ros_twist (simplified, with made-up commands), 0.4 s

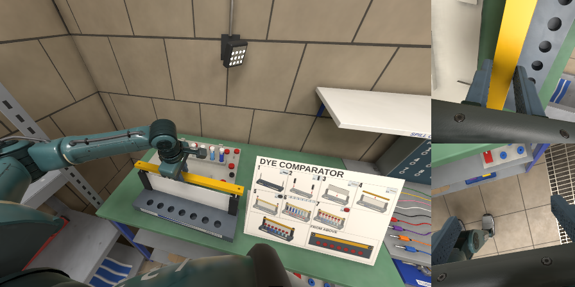R 201 -369 864, 33 1 -94, -2 -100 -1, 110. L 420 223 1004, 22 0 -98, -98 4 -22, 27. Base. Head 15 40. Camera 112 22 1438, 74 20 -64, 26 -97 0

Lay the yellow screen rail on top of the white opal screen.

right_twist: {linear: {x: 0.000, y: 0.000, z: 0.000}, angular: {x: 0.00, y: 0.00, z: 0.00}}
right_gripper: {position: 0.110}
left_twist: {linear: {x: 0.000, y: 0.010, z: -0.014}, angular: {x: 0.02, y: -0.06, z: 0.00}}
left_gripper: {position: 0.000}
cmd_vel: {linear: {x: 0.000, y: 0.000}, angular: {z: 0.000}}
head: {pan: 0.00, tilt: 0.00}
